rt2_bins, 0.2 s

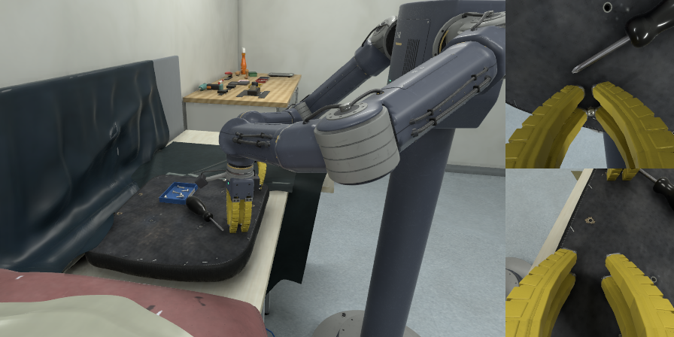R 521 3 95, 1 77 -64, 100 1 2, 31. L 560 208 79, 5 1 -100, 19 -98 0, 8. Camera 548 957 563, -3 -92 -39, -100 3 1

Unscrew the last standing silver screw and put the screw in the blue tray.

0 128 128 128 128 128 128 186 125 132 128 127 128 219 238
